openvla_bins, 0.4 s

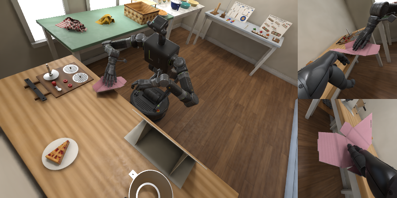R -328 -155 1227, -40 69 60, 15 70 -70, 30, tips 55 104 74, 27 144 97, 4 154 101, -18 145 98, -40 121 88. L -84 -80 1102, -51 45 74, 86 27 43, 54, tips 15 -12 124, 23 -78 125, 6 -83 125, -10 -40 66, -22 -39 59. Base. Camera 1676, 18 -64 -75

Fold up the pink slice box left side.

128 128 128 128 128 128 40 128 128 128 128 128 127 128 127 129 128 128 128 128 128 128 108 127 102 95 120 177 76 128 121 128 128 134 128 128 135 128 128 128 128 128 128 128 128 128 128
